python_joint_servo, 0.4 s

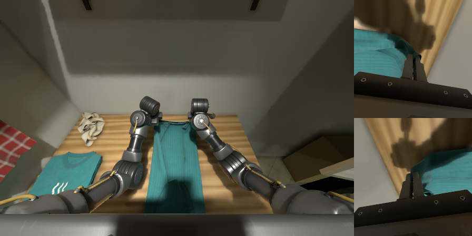R joints 34 0 -36 90 37 -106 -91, 605 -105 110, 31 0 -95, -95 -1 -31, 4. L joints 29 -8 -9 93 -22 -106 -58, 604 129 111, 31 0 -95, 95 0 31, 4. Torso joints 799. Base. Head 0 49. Camera 128 0 692, 66 0 -75, 0 -100 0
right.servo_j([0.597, -0.002, -0.628, 1.568, 0.642, -1.853, -1.594])
right.gripper.move(0.004)
left.servo_j([0.503, -0.136, -0.151, 1.622, -0.389, -1.852, -1.017])
left.gripper.move(0.004)
torso.move(0.799)
base.move(0.000, 0.000, 0.000)
head.move(0.000, 0.852)

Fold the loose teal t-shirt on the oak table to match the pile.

right.servo_j([0.594, -0.001, -0.630, 1.568, 0.649, -1.848, -1.599])
right.gripper.move(0.000)
left.servo_j([0.502, -0.136, -0.150, 1.619, -0.393, -1.848, -1.014])
left.gripper.move(0.006)
torso.move(0.843)
